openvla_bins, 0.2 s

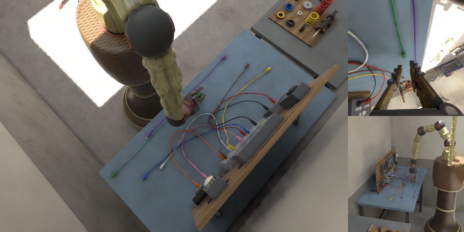R 135 -113 1045, 45 -42 79, -58 -81 -9, 24. Base. Camera 1046, -4 -27 -96

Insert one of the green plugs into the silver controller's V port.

128 127 133 128 125 122 46 128 128 128
